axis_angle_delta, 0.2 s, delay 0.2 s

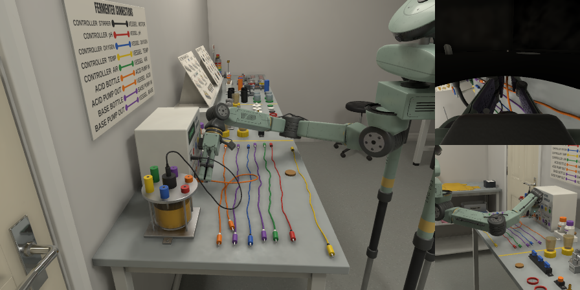R 824 87 54, 14 69 -71, 1 -72 -69, 13. Base. Camera 692 969 528, 9 -92 -37, -100 -8 -4

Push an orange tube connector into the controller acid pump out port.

position: 1.2 0.0 0.0; rotation: -0.02 -0.54 -0.84 0.2; gripper: 0.0
base: 0.0 0.0 0.0
